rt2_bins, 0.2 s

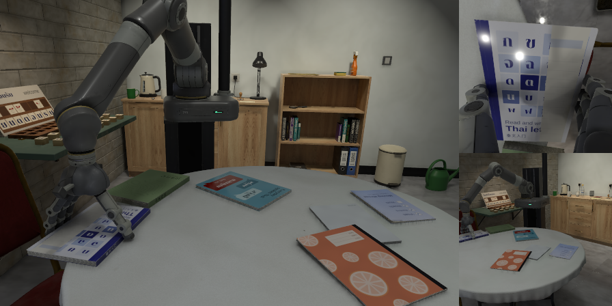R 588 -304 17, 0 0 -100, -40 -92 0, 152, tips 0 -103 170, 30 95 175, 0 95 176, -30 95 176. Base. Camera 1353 -110 434, -94 20 -29, 20 98 2

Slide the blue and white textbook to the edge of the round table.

0 128 128 129 128 128 128 0 128 118 123 128 132 126 128 132 127 128 131 127 128 128 128
